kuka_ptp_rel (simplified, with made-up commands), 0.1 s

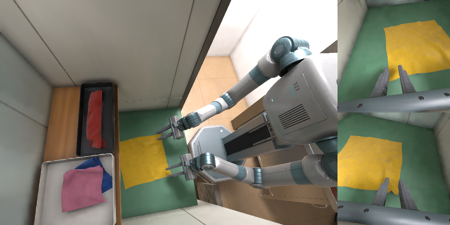R joints 9 0 -26 104 -11 -73 21, 627 -60 849, 67 6 -74, 10 -100 0, 29. L joints 3 4 -19 112 -13 -75 26, 595 160 842, 66 6 -75, 10 -99 0, 28. Torso joints 848. Base. Camera 723 210 1850, -16 -38 -91, -98 14 12

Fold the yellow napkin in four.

; hold
